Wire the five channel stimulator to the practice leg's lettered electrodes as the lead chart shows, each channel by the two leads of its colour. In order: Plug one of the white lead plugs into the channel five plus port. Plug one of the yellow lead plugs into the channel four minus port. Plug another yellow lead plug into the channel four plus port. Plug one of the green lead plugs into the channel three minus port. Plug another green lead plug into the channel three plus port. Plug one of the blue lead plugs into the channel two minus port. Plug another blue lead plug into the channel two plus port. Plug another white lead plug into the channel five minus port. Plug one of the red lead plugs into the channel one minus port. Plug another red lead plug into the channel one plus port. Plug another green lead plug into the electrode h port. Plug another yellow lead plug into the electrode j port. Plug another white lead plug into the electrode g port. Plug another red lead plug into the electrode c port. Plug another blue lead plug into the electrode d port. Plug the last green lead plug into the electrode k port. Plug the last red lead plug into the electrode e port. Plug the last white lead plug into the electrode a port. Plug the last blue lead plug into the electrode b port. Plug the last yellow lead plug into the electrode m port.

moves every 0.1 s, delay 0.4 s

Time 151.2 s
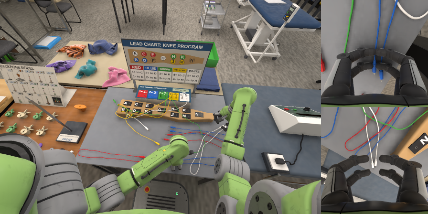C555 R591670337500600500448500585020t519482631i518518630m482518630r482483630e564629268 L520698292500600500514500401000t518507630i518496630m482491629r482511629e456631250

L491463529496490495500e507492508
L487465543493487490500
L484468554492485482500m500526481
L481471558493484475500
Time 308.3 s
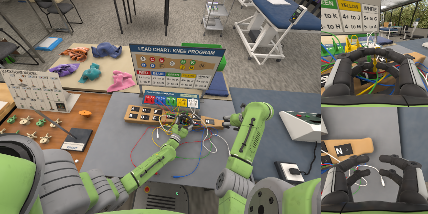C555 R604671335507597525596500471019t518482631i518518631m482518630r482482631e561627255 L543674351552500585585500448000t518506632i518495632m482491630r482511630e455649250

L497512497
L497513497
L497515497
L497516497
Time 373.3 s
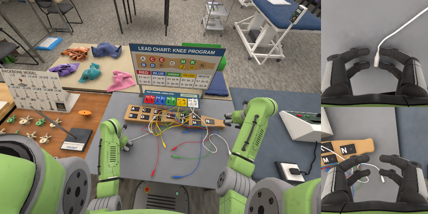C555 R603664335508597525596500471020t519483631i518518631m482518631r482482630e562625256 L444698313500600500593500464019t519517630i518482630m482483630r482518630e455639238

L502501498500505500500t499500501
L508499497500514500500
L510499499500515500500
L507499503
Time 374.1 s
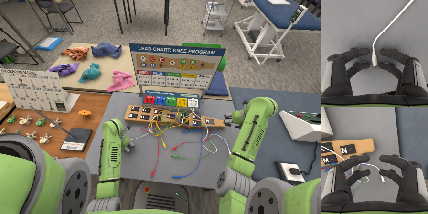C555 R603664335508597525596500471020t519483631i518518631m482518631r482482630e562625255 L447698313500600500587500450020t518518631i518482631m482482631r482518630e455639237

hold
L499502499t501500500
hold
Li500499500
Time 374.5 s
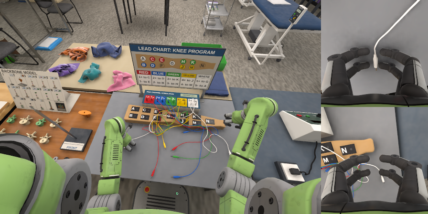C555 R603664335508597525596500471020t519483631i518518631m482518631r482482630e562625255 L448698316500600500586500450019t518518631i518483631m482482631r482518630e454639239

hold
hold
L502500501
L505499503500499500500
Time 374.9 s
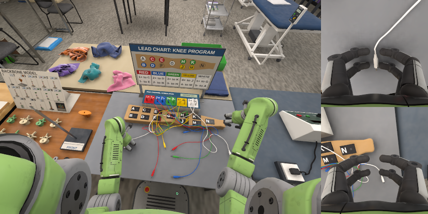C555 R603664335508597525596500471020t519483631i518518631m482518631r482482630e562625256 L448698316500600500586500450019t519517630i518483630m482482630r482518630e454639240

L506499505
L506500505
L503501503
L501502500
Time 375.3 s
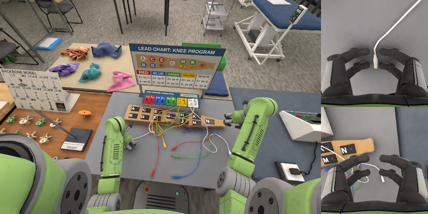C555 R603664335508597525596500471020t519483631i518518631m482518631r482482630e562625256 L449698317500600500587500450019t519517630i518482630m482482631r482518630e454639240

hold
hold
Lt499500500i500501500m500501500
hold
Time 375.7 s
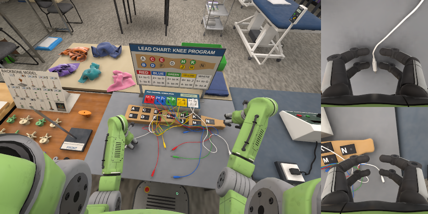C555 R603664335508597525596500471020t519483631i518518631m482518631r482482630e562625255 L451698318500600500587500451019t519517630i518482630m482482631r482518630e453640242

hold
L501502499t500496500i500505500m500505500r500495500
L503502500
Lt500496500m500505500
Lt500497501i500504501m500504501r500496501
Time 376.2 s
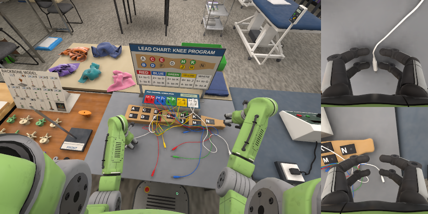C555 R603664335508597525596500471020t519483631i518518631m482518631r482482630e562625256 L451698319500600500587500451019t518517630i518482630m482483630r482518630e453640242

L500502499i500504501m500504501r500496501
Lt500497500i500504500m500499500r500501500
Lt500496500i500505500r500501500
Li500505500
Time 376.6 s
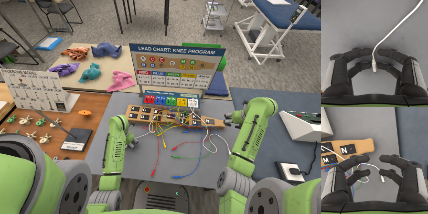C555 R603664335508597525596500471020t519483631i518518631m482518631r482482630e562625256 L452698319500600500587500451011t518513630i518487630m482487630r482513630e453640242

Lt500497500i500505500
Lt500496500i500505500
Li500505500
Lt500496500i500505500
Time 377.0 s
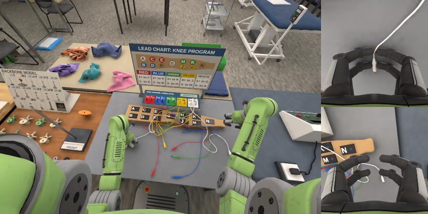C555 R603664335508597525596500471020t519483631i518518631m482518631r482482630e562625256 L452698319500600500587500451002t518509630i518491630m482488630r482513630e453640242

Lt500497497i500507496m500506497r500494497
Lt500490492i500517488m500517490r500483490
Lt500483486i500526478m500525482r500475481
Lt500482486i500527477m500525481r500474480
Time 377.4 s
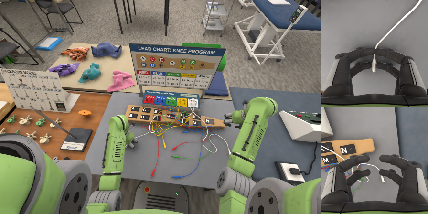C555 R603664335508597525596500471020t519483631i518518631m482518631r482482630e562625256 L452698319500600500587500451000t518507631i518494631m482487630r482513630e453640242

Li500525479r500475482
Lt501483487m500525482
L499500498
L499497498
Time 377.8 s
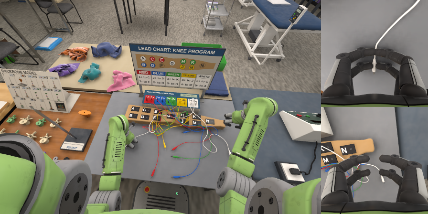C555 R603664335508597525596500471020t519483631i518518631m482518631r482482630e562625255 L452698319500600500587500451000t518506629i518496629m482490629r482510629e453640242

L500492499
L500484499r500475481
L500479498501499499500
L505478495504498498500
L511478491507497496500
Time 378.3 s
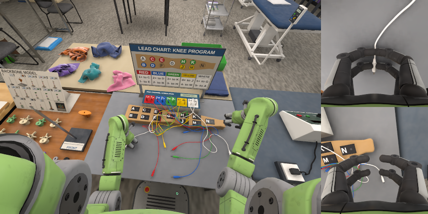C555 R603664335508597525596500471020t519483631i518518631m482518631r482482630e562625255 L452698319500600500587500451000t519506629i518496629m482490629r482510629e453640242

L521476489511495494500
L529474490515494493500
L539475493517492493500
L546478496517491492500
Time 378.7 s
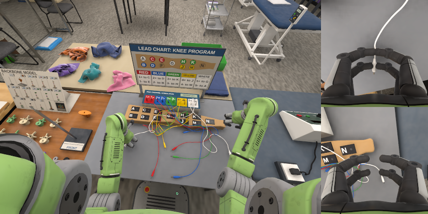C555 R603664335508597525596500471020t519483631i518518631m482518631r482482630e562625255 L454689318502600504588500452000t519506629i518496629m482490629r482510629e453638240

L549480499518491492500
L548481502518491493500
L548482507519490494500
L549483511520489494500
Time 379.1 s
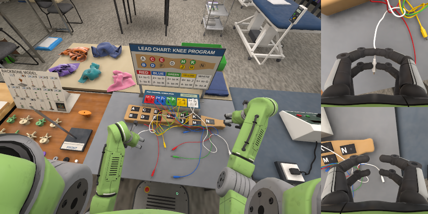C555 R603664335508597525596500471020t519483631i518518631m482518631r482482630e562625256 L468679315509596526592502462000t519506629i518496629m482490629r482510629e450637227

L549483514520489495500
L549484517520489495500
L546485521523490496500
L542487526526490497500
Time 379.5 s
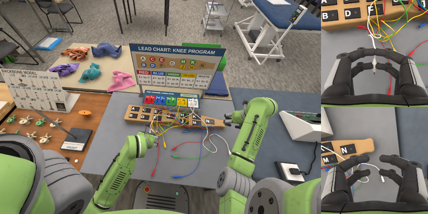C555 R603664335508597525596500471020t519483631i518518631m482518631r482482630e562625256 L488671318511585552597502476000t519506629i518496629m482490629r482510629e437637225

L537490533529491498500
L531493539531492498500i500526478
L523497544532494499500
L517501546531496500500
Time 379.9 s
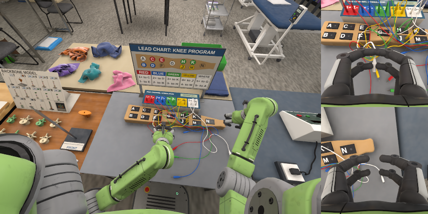C555 R603664335508597525596500471020t519483631i518518631m482518631r482482630e562625255 L508664327505564577600502492000t519506629i518496629m482490629r482510629e439642240

L509506544525498501500
L502511538518500501500
L497514529511500500500
L496514520505500500500
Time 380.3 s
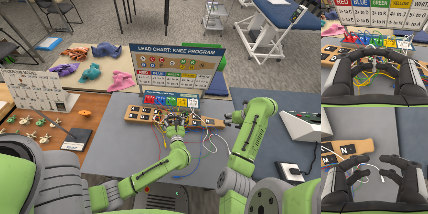C555 R603664335508597525596500471020t519483631i518518631m482518631r482482630e561625255 L520660345495524597600501505000t519506629i518496629m482490629r482510629e452646248

L496508510502500500500
L497503503
hold
hold
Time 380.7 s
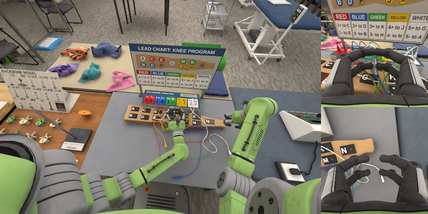C555 R603664335508597525596500471020t519483631i518518631m482518631r482482630e561625255 L522664359494501600600500506000t519506629i518496629m482490629r482510629e462647254

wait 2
L498499499
hold
L498499499m500525481
Lr500474481
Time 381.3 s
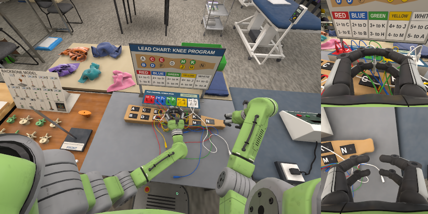C555 R603664335508597525596500471020t519483631i518518631m482518631r482482630e561625255 L521666361494500600600500506000t519506629i518496630m482490629r482510629e463647256

hold
hold
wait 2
L499502497
L500503497
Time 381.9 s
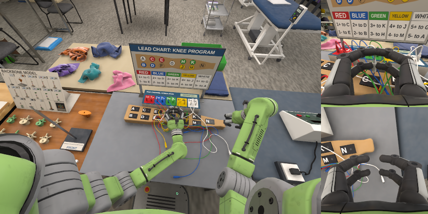C555 R603664335508597525596500471020t519483631i518518631m482518631r482482630e561625255 L521665361494500600600500506000t519506629i518496630m482490629r482510629e463647256

L501501503
L503497509
L503499510
L502504508
L500509504
L499511500
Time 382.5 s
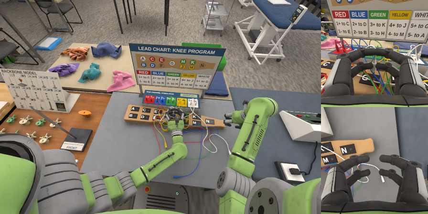C555 R603664335508597525596500471020t519483631i518518631m482518631r482482630e561625255 L521666361494500600600500506000t519506629i518496630m482490629r482510629e464647256

L499510498
L499508498
L499504499
L498503497
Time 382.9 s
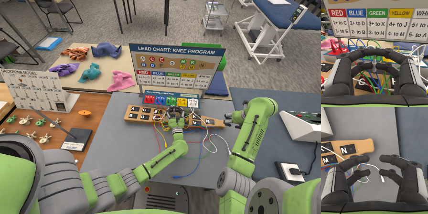C555 R603664335508597525596500471020t519483631i518518631m482518631r482482630e561625255 L522668365494500600600500506000t519506629i518496630m482490629r482510629e466646258

L496501491
L494500484
L493499481
L493499481
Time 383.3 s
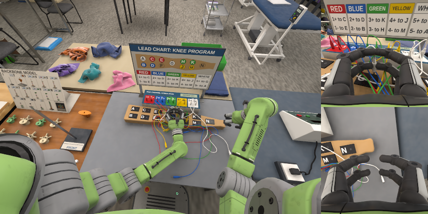C555 R603664335508597525596500471020t519483631i518518631m482518631r482482630e561625255 L522672365494500600600500506000t519506629i518496630m482490629r482510629e467646259

L493499481
L493500481
L493500482
L494500482
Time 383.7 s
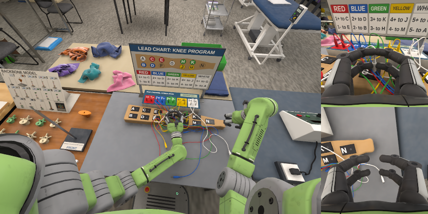C555 R603664335508597525596500471020t519483631i518518631m482518631r482482630e561625255 L520672359494500600600500506000t519506629i518495630m482490629r482510629e463647256

L495500486
L496499492
L499498501
L503495509
